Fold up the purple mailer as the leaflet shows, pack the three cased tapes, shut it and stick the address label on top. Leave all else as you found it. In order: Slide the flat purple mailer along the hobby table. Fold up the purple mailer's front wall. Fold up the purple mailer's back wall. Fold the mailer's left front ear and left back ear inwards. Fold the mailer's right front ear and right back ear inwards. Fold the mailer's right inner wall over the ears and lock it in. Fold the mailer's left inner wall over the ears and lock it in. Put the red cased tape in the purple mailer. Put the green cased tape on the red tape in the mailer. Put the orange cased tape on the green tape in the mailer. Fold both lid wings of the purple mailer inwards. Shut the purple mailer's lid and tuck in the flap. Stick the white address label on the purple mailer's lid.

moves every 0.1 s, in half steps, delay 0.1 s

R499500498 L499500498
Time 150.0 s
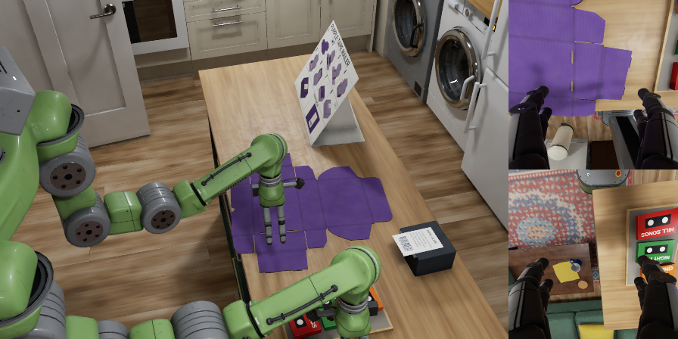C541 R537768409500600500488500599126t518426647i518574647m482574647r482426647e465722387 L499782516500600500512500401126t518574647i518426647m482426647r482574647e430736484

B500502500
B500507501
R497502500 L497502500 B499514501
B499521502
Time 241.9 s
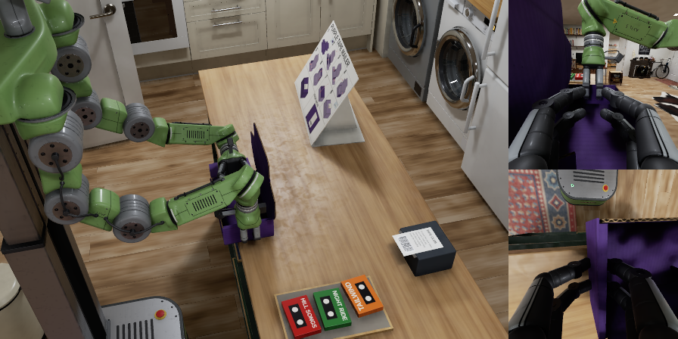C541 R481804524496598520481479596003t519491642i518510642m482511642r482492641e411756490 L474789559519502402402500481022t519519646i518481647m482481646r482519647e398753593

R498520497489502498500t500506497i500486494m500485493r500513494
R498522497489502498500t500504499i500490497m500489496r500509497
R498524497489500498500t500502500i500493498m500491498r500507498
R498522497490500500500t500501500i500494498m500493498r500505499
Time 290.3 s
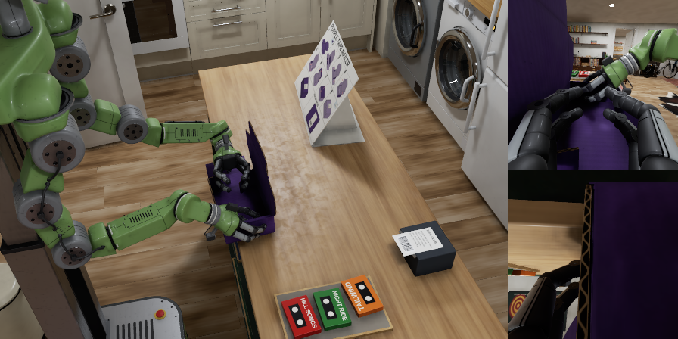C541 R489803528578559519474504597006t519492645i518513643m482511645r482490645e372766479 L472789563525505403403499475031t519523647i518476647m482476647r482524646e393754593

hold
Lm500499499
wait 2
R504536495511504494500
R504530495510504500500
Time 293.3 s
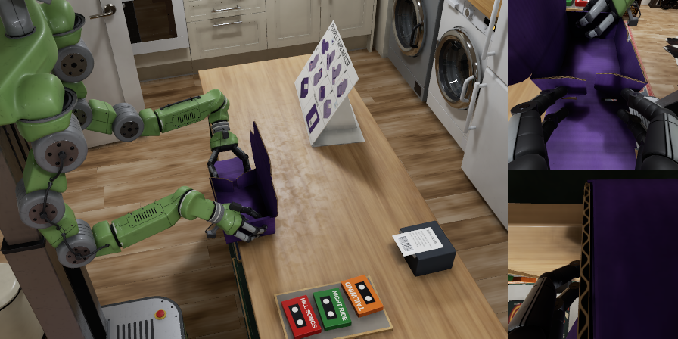C541 R489804527574565518476500597003t519492645i518511642m482510645r482491644e373766480 L468803582518563425403499476078t518547647i518453647m482453646r482547647e388753592

Rt500523487i500474485m500464476r500533479 L511502444
Rt500526484i500470481m500460472r500536475 L509500456
Rt500525484 L506502465i500498500
L505502476t500501500
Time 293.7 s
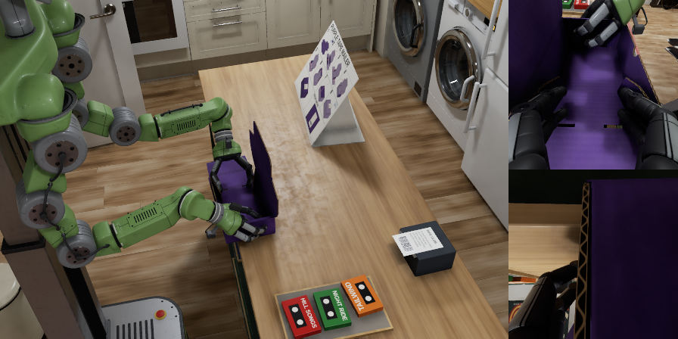C541 R489804527574565518476500597003t519492645i518511642m482510645r482492644e373766480 L470803573518564425403499476077t519547647i518453647m482453647r482547647e387753590

L502502483
L500500493
L497502500
L494502512
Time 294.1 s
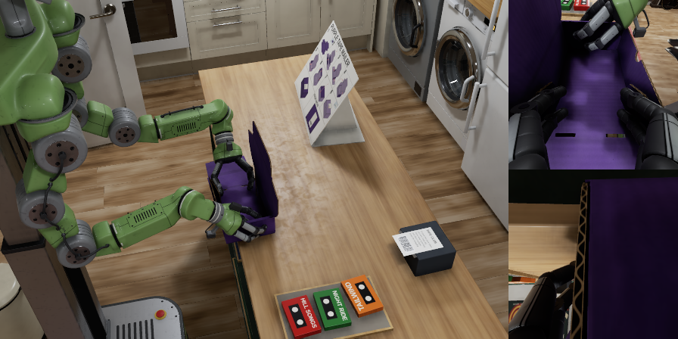C541 R489804528574565519476500597003t519492645i518511642m482510645r482492644e373766480 L470802571518563425403499476079t519547647i518453647m482453647r482546647e387753589

L492502523i500500499m500501500r500499500
L492502529r500501500
L491502532t500499500
L487500540i500499500r500501500
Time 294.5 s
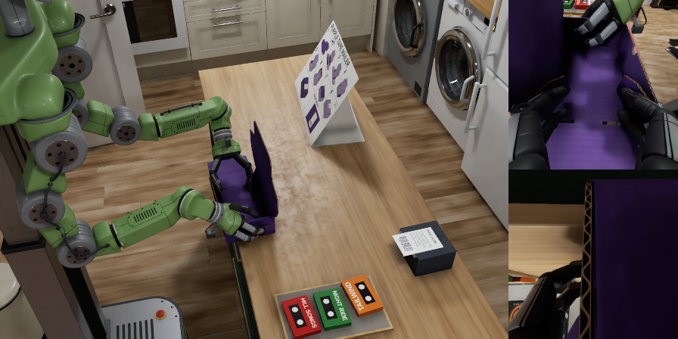C541 R489804528574565518476500597003t519492644i518511642m482510645r482492644e373766480 L469803578518563425403499476077t519547647i518454646m482453647r482547647e387753591

L486500545
L486500548t500501500
L486502545
L492500526
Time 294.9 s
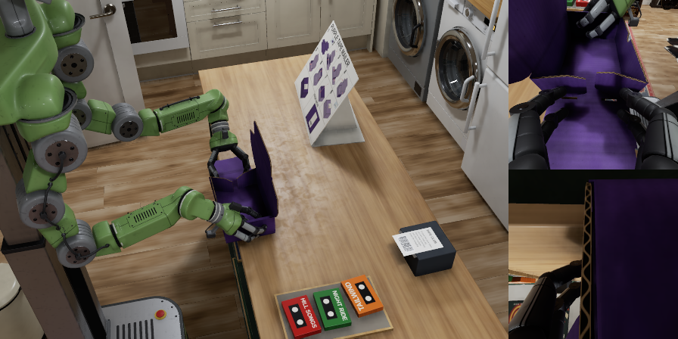C541 R489804528574565518476500597003t519492644i518511642m482510645r482492644e373766480 L466802589519563425403499476078t519546647i518453646m482453647r482547647e388752594

hold
L499502496
hold
hold
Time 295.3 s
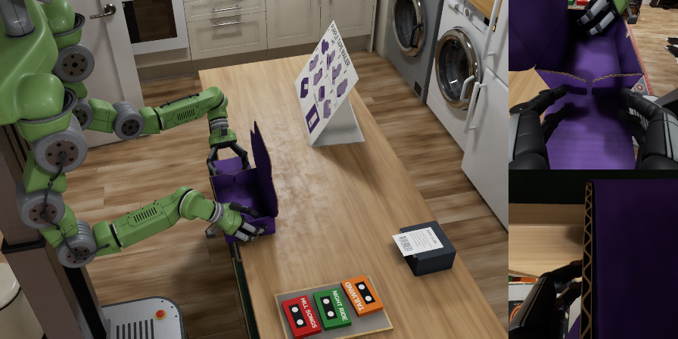C541 R489804528574565518476500597003t519492644i518511642m482510645r482492644e373766480 L466802590518563425403499476078t519547647i518453646m482453647r482547647e389751595

hold
Re513486500 L510502480502504499500t500503500i500498500m500497500r500503500e514488512
L518502461504506499500e519486506
L520504450t500505500i500496500m500495500r500505500
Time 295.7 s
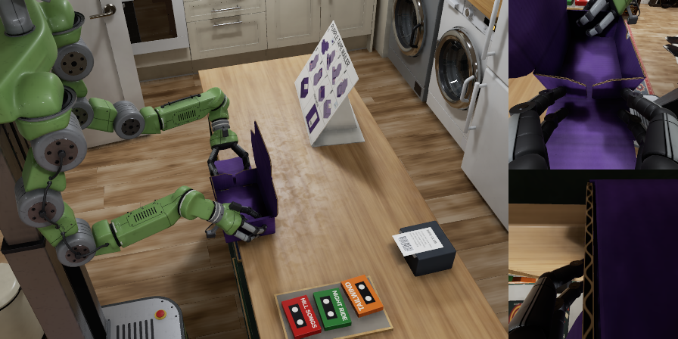C541 R489804528574565518476500597003t519492644i518511642m482510645r482491644e373764480 L468802586517564425402500478081t518549647i518452646m482451647r482549647e390750594

L515506444t500502500m500498500r500502500
L511504444t500506500i500492500m500495500r500505500
L510502450t500503500i500495501m500499500r500501500
L510500457t500508499i500491500m500495500r500504500
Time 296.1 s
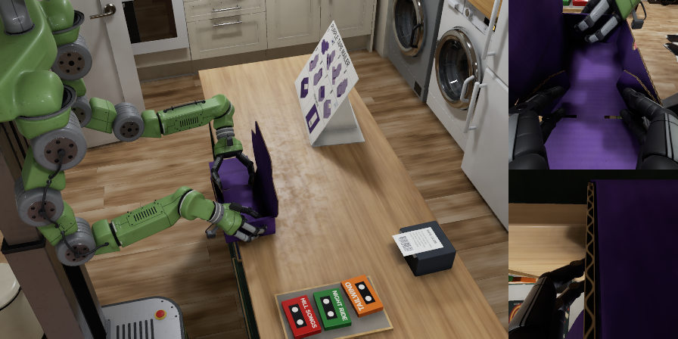C541 R489804527574565518476500597003t519492644i518511642m482510645r482491644e373764480 L471803575516565426402500478090t518553647i518447647m482447647r482553647e390751591

L506502465r500504500
L502502476t500506499i500494499
L501502484t500502500r500504499
L500502493t500501500r500504499
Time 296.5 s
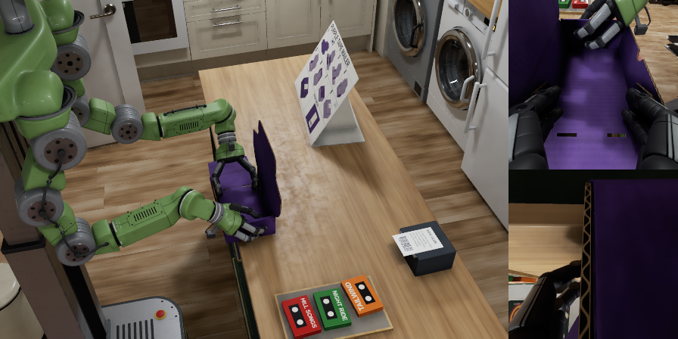C541 R489804527574565518476500597003t519492644i518511642m482510645r482491644e373764480 L472803571517565426402500478096t518557646i518444647m482444647r482554647e390751589

L497502500t500498500i500499499m500502500r500501499
L494502512t500494500i500504500m500506500r500496500
L492502523t500486500i500516500m500517500r500484500
L492500533t500475499i500534497m500534497r500467497
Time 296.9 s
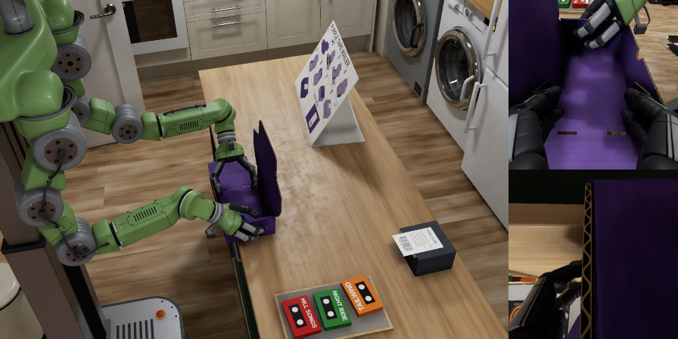C541 R489804528574565518476500597003t519492644i518511642m482510645r482492644e373764480 L471803573517565426402500478089t518552646i518447647m482448647r482552647e390751590

L490500540t500465494i500548489m500548489r500452488
L488500541t500475495m500536490r500464490
L488498541t500491498i500515496m500514496r500486496
L490498540t500507502i500493503m500492503r500508503
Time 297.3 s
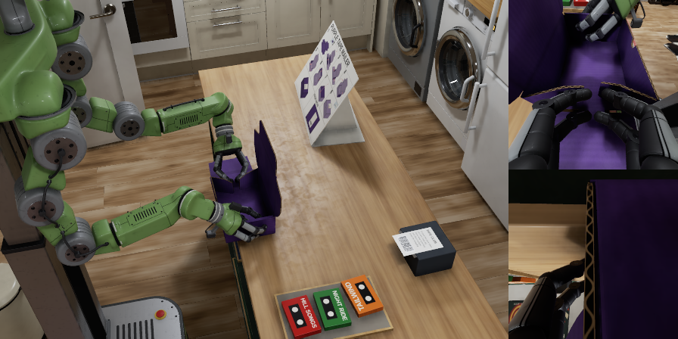C541 R489804528574565518476500597003t519492644i518511642m482510645r482492644e373764480 L469802582517564425402500478008t518518642i518493638m482493638r482507638e390750592

L492498536t500507503i500485506m500486506r500514506
L493498528t500511504i500477507m500478507r500522507
Rt500524485m500460471 L493498520t500514503i500476505m500477505r500524505
Lt500517501i500477502m500477502r500523502
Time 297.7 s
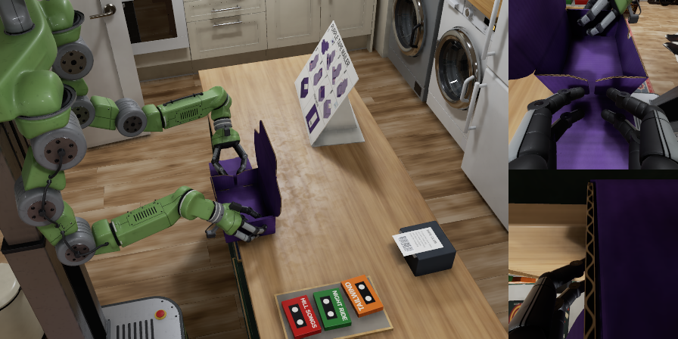C541 R489804528574565518476500597003t519492644i518511642m482510645r482492644e373764480 L468802590517564425402500478044t518531646i518472646m482471646r482528646e391749596

Lt500513500i500484500
Lt500507500
hold
Li500499500r500502500
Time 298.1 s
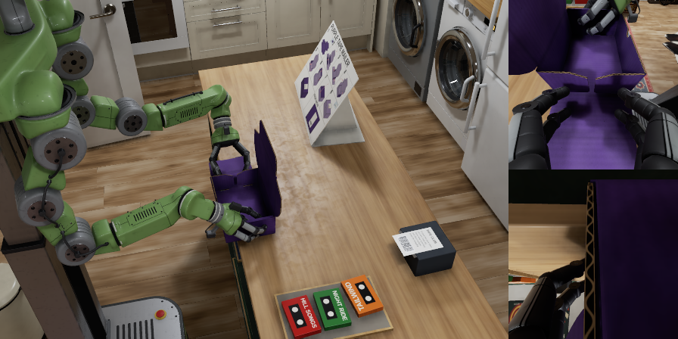C541 R489804528574565518476500597003t519492644i518511642m482510645r482491644e373764480 L468801591517565426402500478072t518544647i518456646m482457646r482544646e391749596

hold
L498500497
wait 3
L495492516t500495500i500505500m500505500r500495500
L490484537499502498500t500492500i500508500m500508500r500492500
L486480551501508492500t500497500i500502500m500502500r500498500
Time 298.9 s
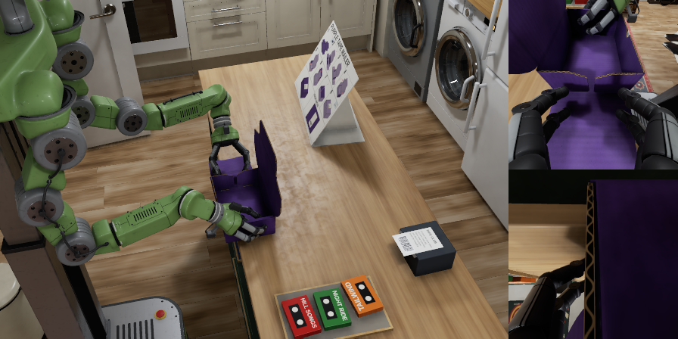C541 R489804528574565518476500597003t519492644i518511642m482510645r482491644e373764480 L467801592517565426402500478070t518543647i518457646m482457646r482543646e391748596

L481480552502514486500t500492499i500512499m500512499r500488499
L477486542503520478500t500498500i500502500m500502500r500498500
L476492531506526471500t500495500i500505500m500505500r500495500
L475494524508528467500t500496500i500504500m500504500r500496500
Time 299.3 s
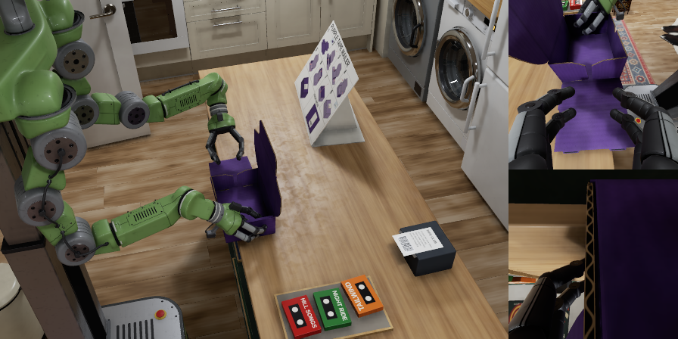C541 R489804528574565518476500597003t519492644i518511642m482510645r482491644e373764480 L463796604517563424402514490053t518535646i518466646m482466646r482534646e392746601

L477494522506528465500t500495500m500505500
L476496521505530466500t500495500i500504500m500505500r500496500
L476496521506530468500t500495500i500504500m500504500r500496500
L476496521508528467500t500496500i500504500m500504500r500496500
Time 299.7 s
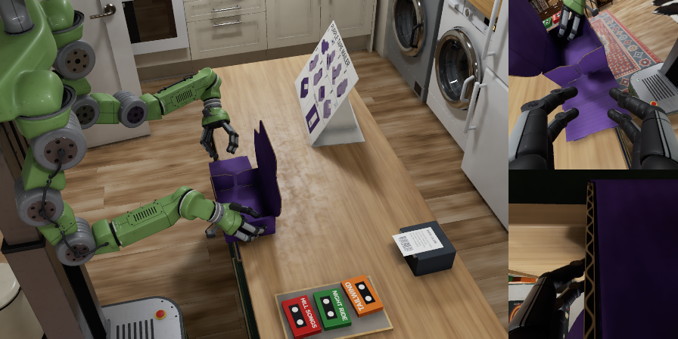C541 R489804528574565518476500597003t519492644i518511642m482510645r482491644e373764480 L458795610517562424409539512043t518529646i518470646m482471646r482530646e390746603

L476498521506526465500t500493498i500511498m500511498r500489498
L476504521506526465500t500483495i500525492m500525492r500475492
L476510521508524464500t500497501i500502501m500502501r500498501e500494530
L474518519507522462500t500499501i500501501m500501501r500499501
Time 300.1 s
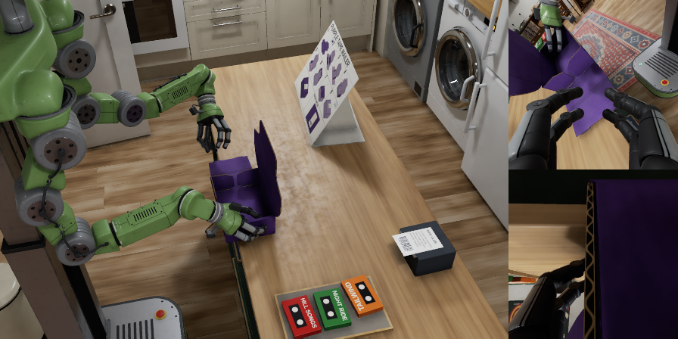C541 R489804528574565518476500597003t519492644i518511642m482510645r482491644e373763480 L453794616518562423427561531014t518517644i518487642m482487643r482513642e388746605

L475524516507520462500t500505503i500492504m500491504r500508504
L475528516508518461500
L476528515507518460500t500499500i500500501m500499501r500500501
L476532515507518460500t500497499i500504499m500505499r500496499
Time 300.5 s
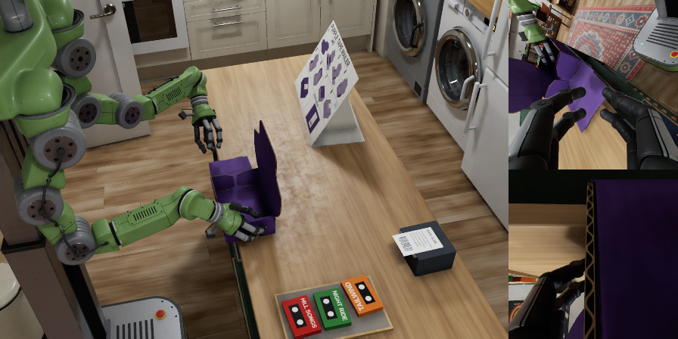C541 R489804528574565518476500597003t519492644i518511642m482510645r482491644e373763480 L448799620524560423449575543024t518521647i518481646m482481646r482520646e385750605

L478538514508516461500t500490496i500514495m500515495r500486495
L485548504505512474500t500499500i500502500m500502500r500498500
L493558490502506483500t500492498i500512496m500511496r500488496
L497560482501502492500t500503502i500496503m500495503r500504503
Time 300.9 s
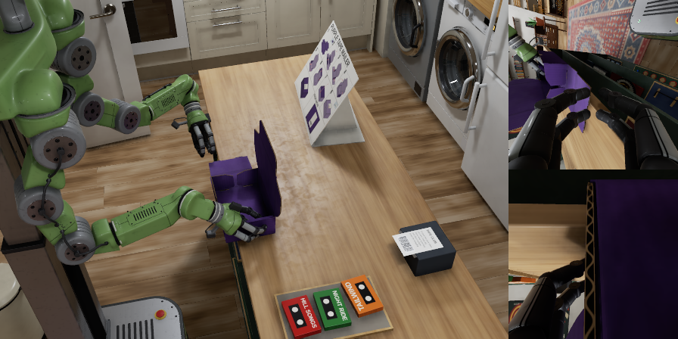C541 R489804528574565518476500597003t519492644i518511642m482510645r482491644e373763480 L445807623530555422476583550009t518514644i518489644m482489644r482511644e383755606

L500562480499500498500t500499500i500502500m500502500r500498500
L503556480t500493498i500510497m500510497r500490497
L501546482500500500500t500500501i500500501m500500501r500500501
L498526487i500494502m500494502r500506502
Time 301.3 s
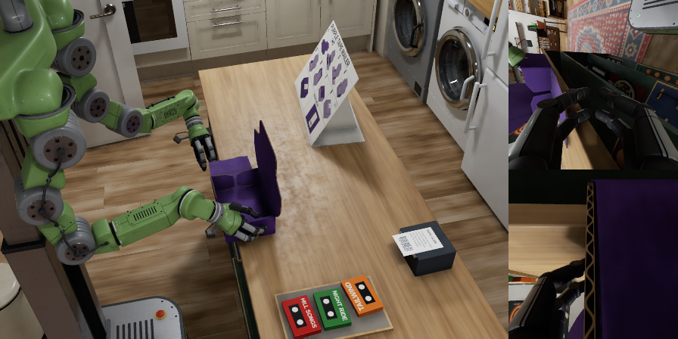C541 R489804528574565518476500597003t519492644i518511642m482510645r482491644e373763480 L445820620531553421480585549005t518512645i518491644m482491644r482509644e383759607

Lr500508503
L499498496502498499500t500502501
Rt500523486
L498500497
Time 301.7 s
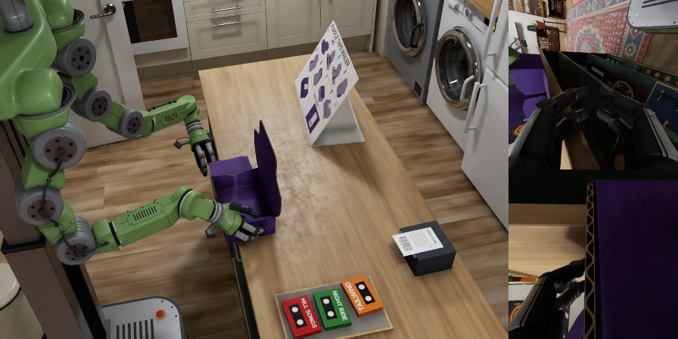C541 R489804528574565518476500597003t519492644i518511642m482510645r482491644e373763480 L445823619532553421481585549012t518514646i518486646m482486646r482514647e383760606

Re513486500 L498498494e515476534
L501496484
L502492476
L501490472
